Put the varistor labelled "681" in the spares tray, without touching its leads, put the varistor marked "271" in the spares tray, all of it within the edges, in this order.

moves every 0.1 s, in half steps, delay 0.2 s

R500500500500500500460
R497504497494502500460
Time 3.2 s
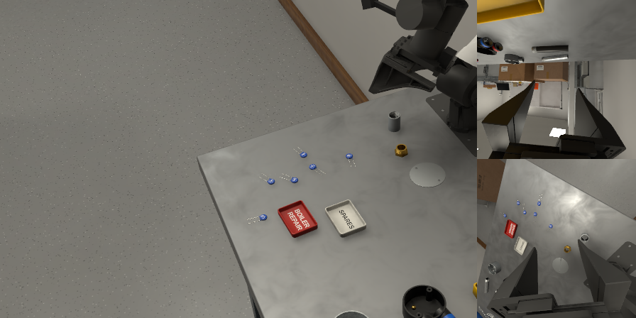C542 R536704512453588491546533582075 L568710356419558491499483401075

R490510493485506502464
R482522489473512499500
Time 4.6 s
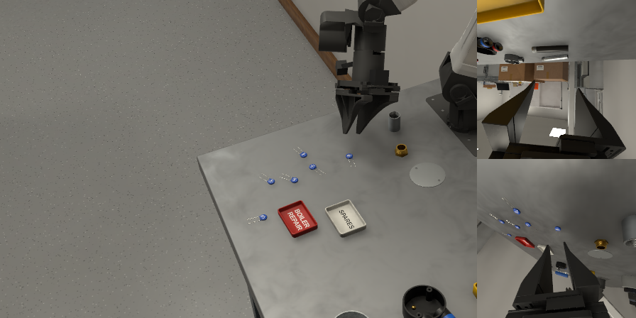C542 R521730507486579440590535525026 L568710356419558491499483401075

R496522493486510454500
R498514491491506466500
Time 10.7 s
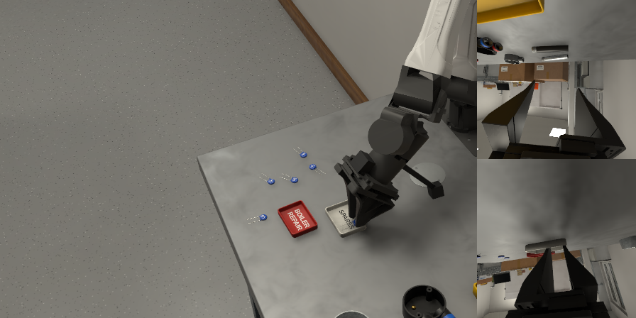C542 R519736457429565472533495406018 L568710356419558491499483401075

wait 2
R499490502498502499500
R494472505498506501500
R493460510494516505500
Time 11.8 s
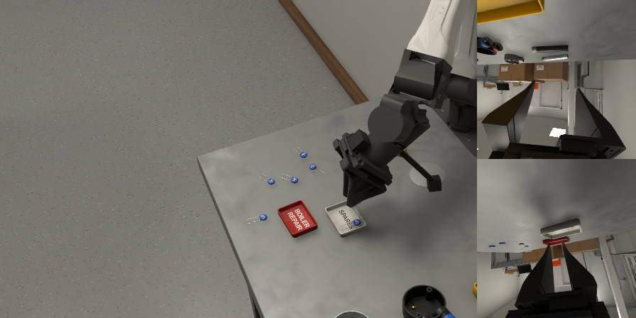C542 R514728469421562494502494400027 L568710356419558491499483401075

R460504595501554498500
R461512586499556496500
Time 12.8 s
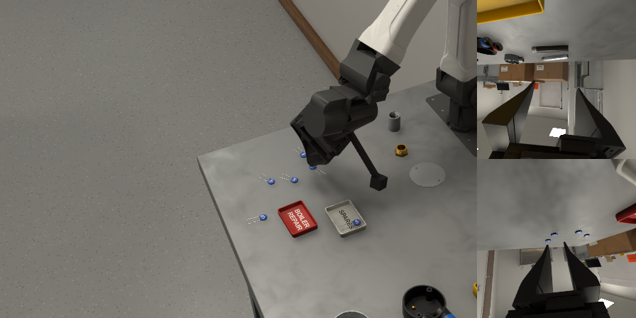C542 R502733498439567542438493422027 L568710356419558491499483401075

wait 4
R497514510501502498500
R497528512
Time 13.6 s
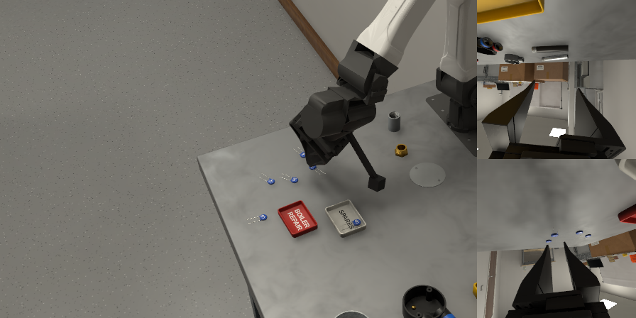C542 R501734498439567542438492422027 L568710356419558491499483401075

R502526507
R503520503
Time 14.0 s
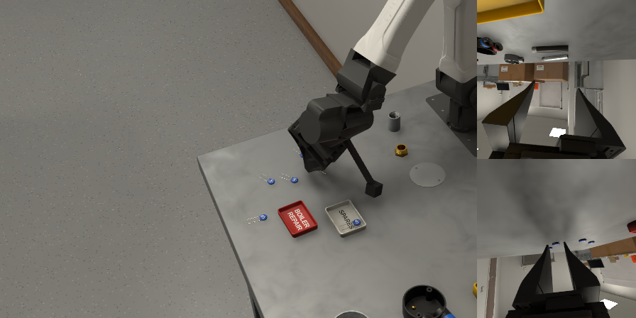C542 R501738499439567542438492422027 L568710356419558491499483401075

R512516503500498494500
R518518503501498490495
R518518503
R519518506503500490495
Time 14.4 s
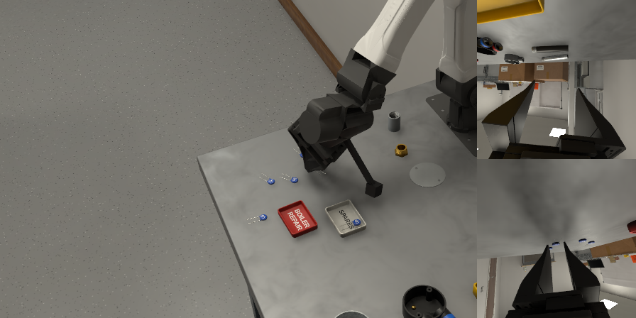C542 R501738499439567542438492422025 L568710356419558491499483401075

hold
R517518507503500490495
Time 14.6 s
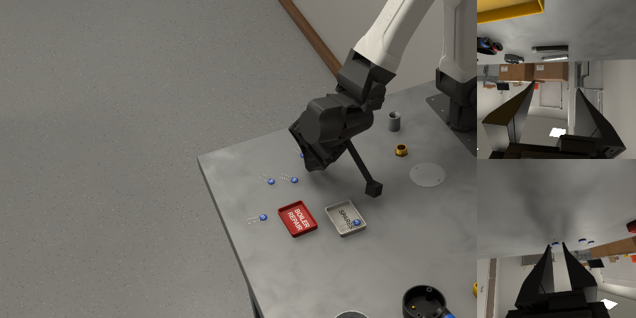C542 R501738499439567542438492422017 L568710356419558491499483401075

hold
R516514503501498490497
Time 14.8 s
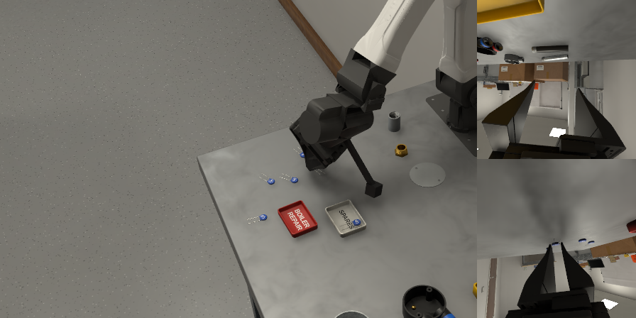C542 R501738499439567542438492422013 L568710356419558491499483401075

R509494496499496496500
R502474486499492502497
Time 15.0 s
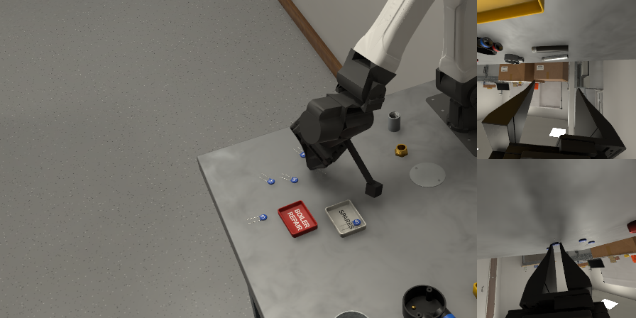C542 R501738499439567542438492422013 L568710356419558491499483401075

R503454474502482507500
R507442454505470512500
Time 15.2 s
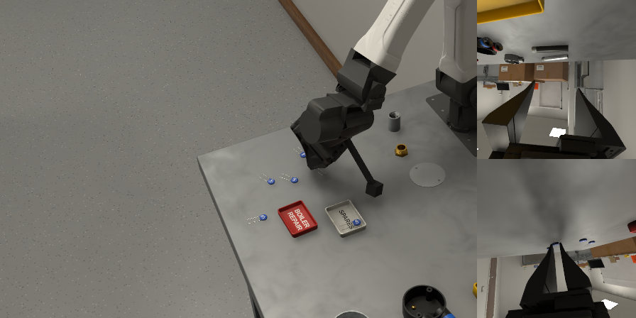C542 R502737499438567541439493421013 L568710356419558491499483401075

R513438418504458516500
R518446389502452515500
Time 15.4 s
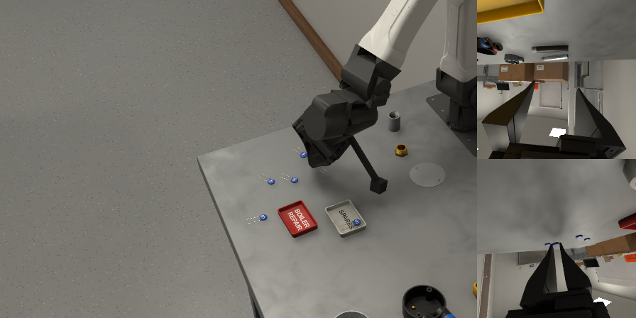C542 R502732494433565536447493416013 L568710356419558491499483401075

R524472372500448506500
R526496372500446500500
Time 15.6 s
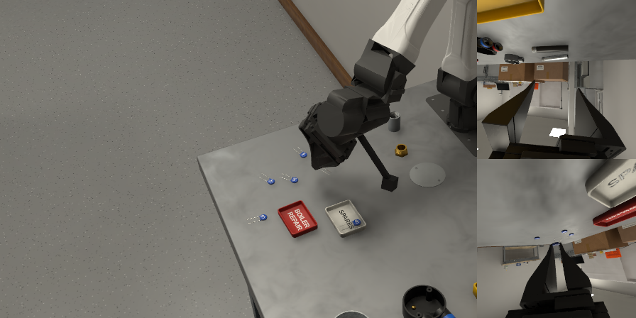C542 R505728484426562526462492408013 L568710356419558491499483401075

R524518401500450494500
R522530440503458490500
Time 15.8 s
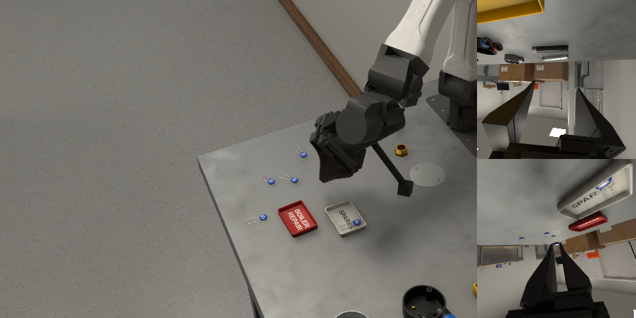C542 R508727472422562512478492403013 L568710356419558491499483401075

R513526470503470490500
R504522493504484493500
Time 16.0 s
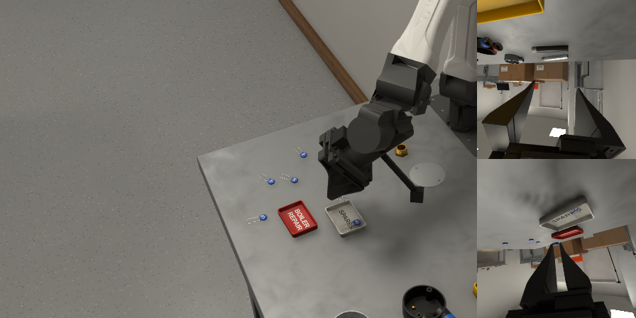C542 R509729465423563501492492401013 L568710356419558491499483401075

hold
hold
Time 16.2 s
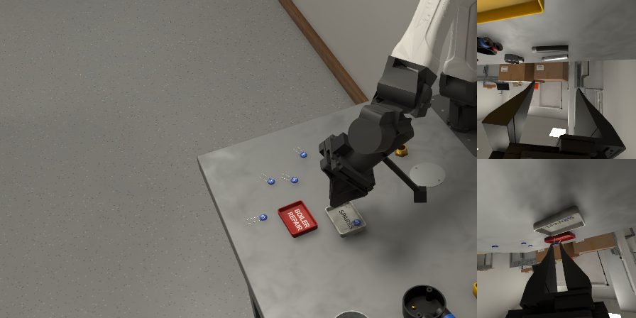C542 R510730464424565497498493400013 L568710356419558491499483401075

R503514505501498496500
hold
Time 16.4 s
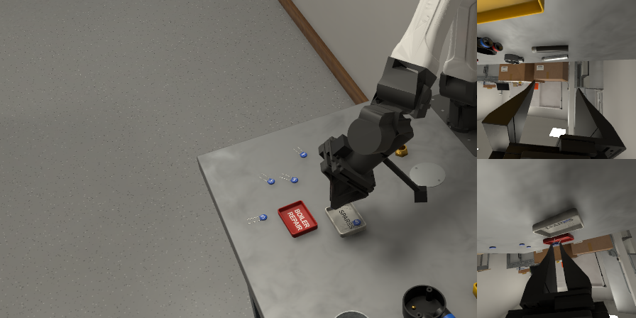C542 R510730464424565497499493400013 L568710356419558491499483401075

hold
hold
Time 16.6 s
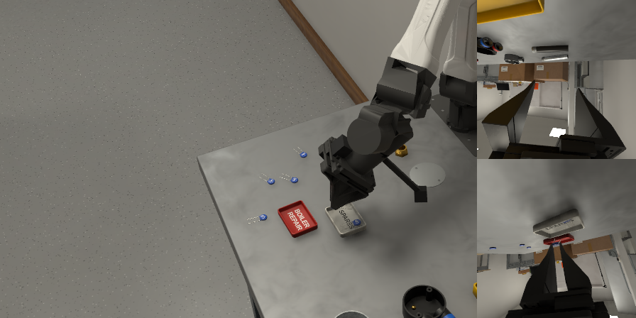C542 R510731464424565497499493400013 L568710356419558491499483401075

hold
R504520501
R506530502
R505536504
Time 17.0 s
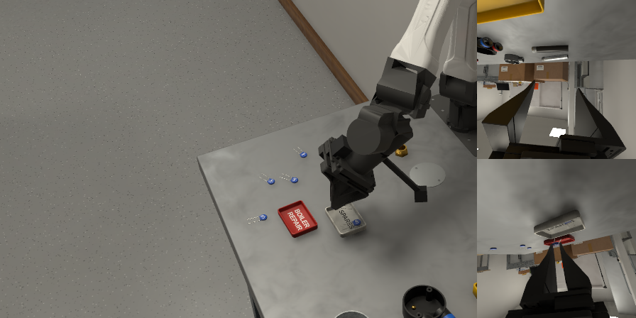C542 R510731464424565496499493400013 L568710356419558491499483401075

R504532501
R504526501501500498500
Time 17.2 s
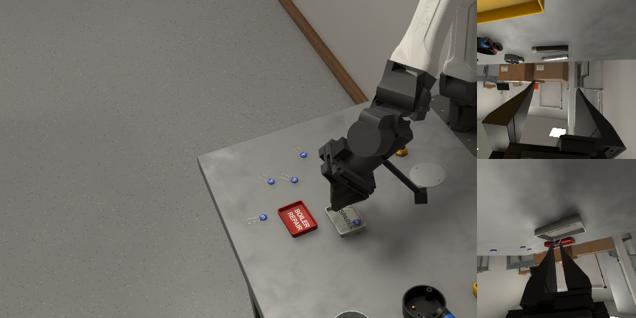C542 R510733464425566497499494400013 L568710356419558491499483401075

R504522501501500498505
hold
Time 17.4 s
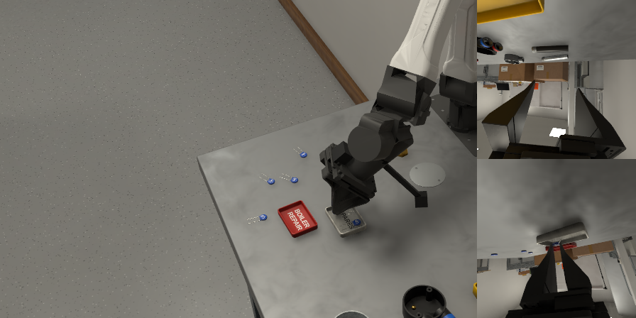C542 R510736464425566497499494400013 L568710356419558491499483401075

hold
hold
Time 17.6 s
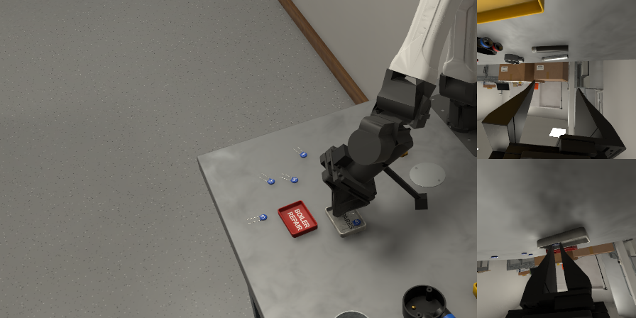C542 R510736464424565496499493400018 L568710356419558491499483401075

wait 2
R502492499499498498500
R499470496498496501500
R501446496499492504500
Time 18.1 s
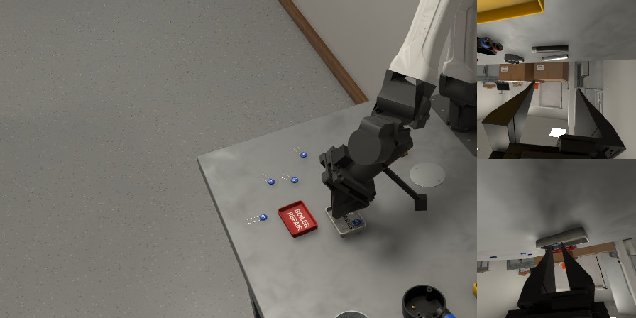C542 R510736464424565496499493400018 L568710356419558491499483401075

R502426501498486506540
R516418511498476508540
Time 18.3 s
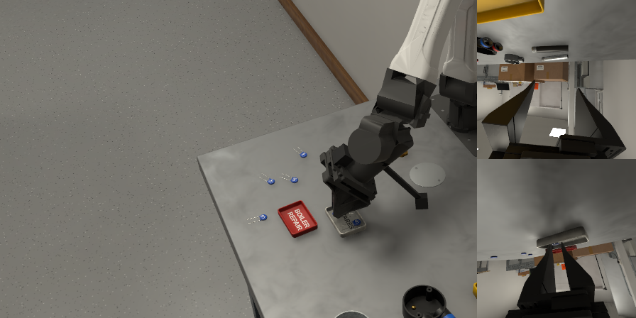C542 R511734465425566496500494400018 L568710356419558491499483401075

R531422523500468506540
R537436531501466504529
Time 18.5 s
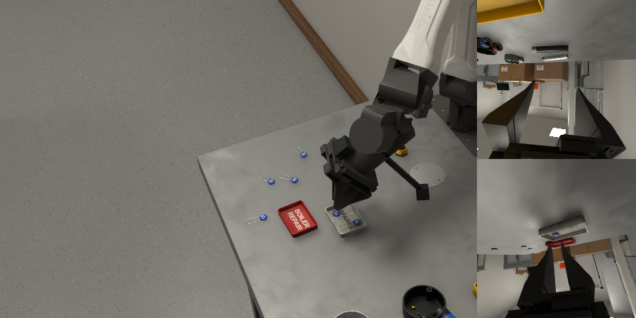C542 R511727465424564492506495400031 L568710356419558491499483401075

R538456536503468503500
R535474531506474502500
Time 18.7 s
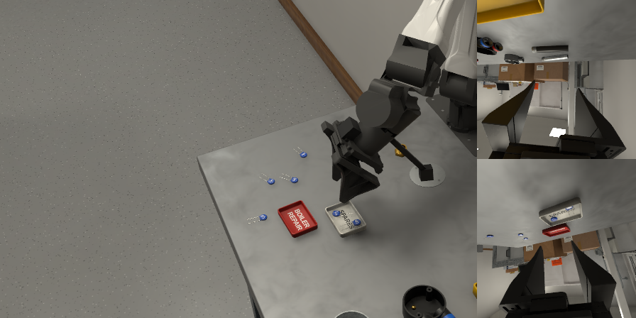C542 R515716468423561481520494402070 L568710356419558491499483401075

R526486524504480501500
R516496515
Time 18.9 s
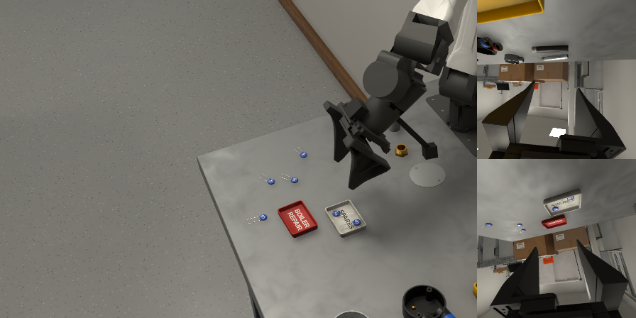C542 R517713470423560475527495404070 L568710356419558491499483401075

R509502511
hold
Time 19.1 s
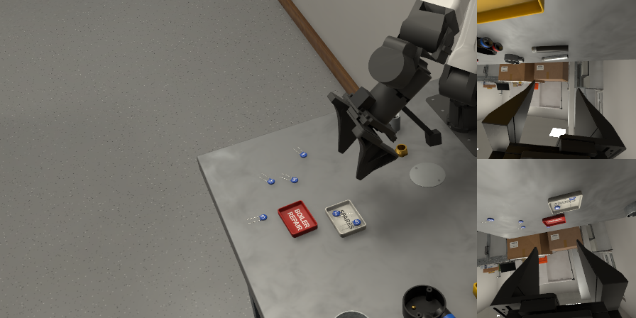C542 R519712471424559472532496405070 L568710356419558491499483401075

hold
hold
